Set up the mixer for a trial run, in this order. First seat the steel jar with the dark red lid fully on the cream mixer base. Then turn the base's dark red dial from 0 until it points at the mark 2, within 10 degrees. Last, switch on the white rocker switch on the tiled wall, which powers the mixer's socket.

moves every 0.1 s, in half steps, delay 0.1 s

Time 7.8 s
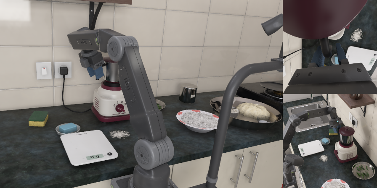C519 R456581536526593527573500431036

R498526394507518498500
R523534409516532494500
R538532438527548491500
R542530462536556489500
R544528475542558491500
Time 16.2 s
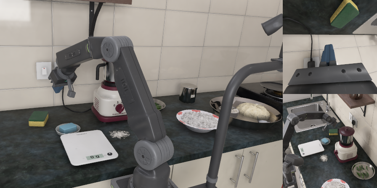C519 R412598533452578540434498425000

R433486602523506523500
R453494589519506520500
R470498564514504516500
R488500536
R500500515503502503500
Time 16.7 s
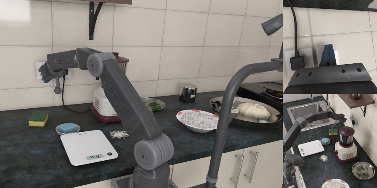C519 R394594555442560554432500427000

hold
hold
hold
R499500502
R495500511
R490502522
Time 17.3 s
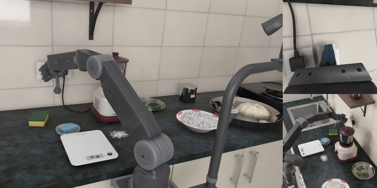C519 R394594557441559556431500428000

R489502524
R490500520
hold
R496498505
hold
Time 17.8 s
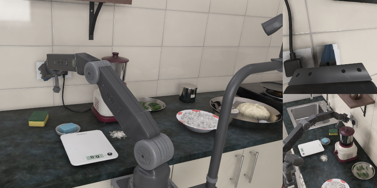C519 R392595561442559556431500428000

hold
hold
hold
hold
R525494478495500495500
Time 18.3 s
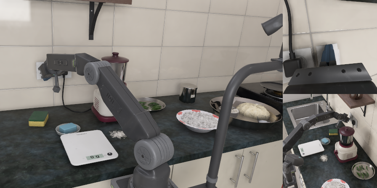C519 R392595561442559556431500428000

R551486452489500489540
R568478434484502483540
R574476427481502480540
R574472427482500481540
R570470432482500483540
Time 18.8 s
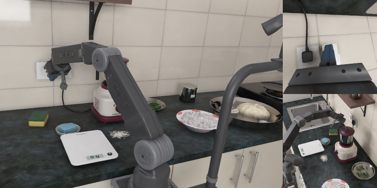C519 R405590549449571549430500428000

R557474445485500486540
R540480459489500489540
R522490479493500494540
R508496494499500498540
R501502498501500498540
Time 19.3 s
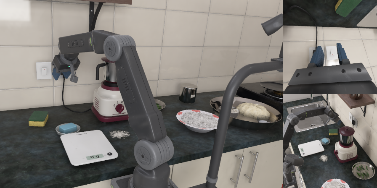C519 R418584536457581541431500428043

R498500499500500500540
R500500500500500500533
hold
hold
hold
